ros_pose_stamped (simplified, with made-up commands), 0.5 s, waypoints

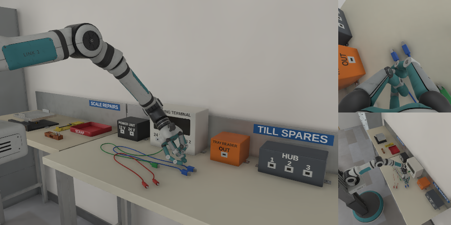R 680 -287 45, -12 -65 -75, 13 73 -67, 35, tips 0 30 94, -4 2 129, 13 18 147, -14 18 147, 16 6 112. Base. Camera -189 -672 438, 87 45 -21, 46 -89 0
pose: {position: {x: 0.6801, y: -0.2868, z: 0.0451}, orientation: {x: -0.085, y: -0.931, z: 0.354, w: 0.034}}
gripper: {position: 0.0347}
thumb: {thumb_x: 0.0000, thumb_y: 0.0305, thumb_z: 0.0944}
index: {index_x: -0.0042, index_y: 0.0022, index_z: 0.1293}
middle: {middle_x: 0.0134, middle_y: 0.0184, middle_z: 0.1465}
ring: {ring_x: -0.0136, ring_y: 0.0184, ring_z: 0.1467}
little: {little_x: 0.0161, little_y: 0.0063, little_z: 0.1121}
base: {forward: 0.0000, left: 0.0000, turn_left: 0.000}

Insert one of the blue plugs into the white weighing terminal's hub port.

pose: {position: {x: 0.6778, y: -0.3038, z: 0.0291}, orientation: {x: -0.099, y: -0.929, z: 0.354, w: 0.041}}
gripper: {position: 0.0329}
thumb: {thumb_x: 0.0000, thumb_y: 0.0284, thumb_z: 0.1007}
index: {index_x: -0.0171, index_y: 0.0056, index_z: 0.1133}
middle: {middle_x: 0.0133, middle_y: 0.0184, middle_z: 0.1460}
ring: {ring_x: -0.0133, ring_y: 0.0181, ring_z: 0.1466}
little: {little_x: 0.0185, little_y: 0.0061, little_z: 0.1095}
base: {forward: -0.0006, left: -0.0003, turn_left: 0.000}
